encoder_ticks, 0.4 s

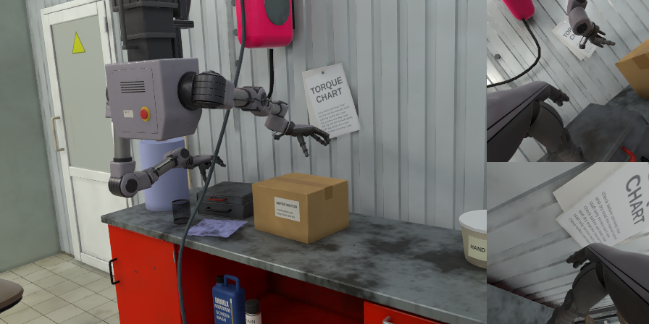R joints 75 -15 7 112 63 -130, 760 -165 302, 7 -60 -79, 90 -31 32, 96, tips 15 -12 123, 26 105 124, 5 106 125, -16 106 122, -40 102 103. L joints -12 0 118 22 -37 -22, 499 222 209, 56 -14 -82, -79 19 -58, 96, tips 15 12 123, 26 -105 125, 5 -106 125, -11 -40 66, -27 -37 60. Torso joints 651. Base. Camera -1123 -1322 680, 75 63 -19, 63 -77 -7
2904,1874,2125,3321,2765,565,96,15,-12,123,26,105,124,5,106,125,-16,106,122,-40,102,103,1913,2051,3394,2297,1632,1802,96,15,12,123,26,-105,125,5,-106,125,-11,-40,66,-27,-37,60,651,0,0,2048

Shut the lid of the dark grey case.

done
